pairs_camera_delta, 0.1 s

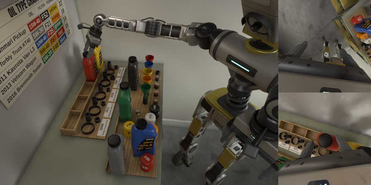R -308 -234 1075, -47 76 45, -41 -64 66, 73. L 277 169 485, 0 72 69, -50 -60 62, 110. Base. Camera 812, 0 -72 -69

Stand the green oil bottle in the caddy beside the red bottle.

R: position x=+1 y=-15 z=-16 rotation rx=+0.6 ry=-0.5 rz=-0.9 | L: position x=+0 y=+0 z=+0 | base forward=+0 left=+0 turn_left=+0.0
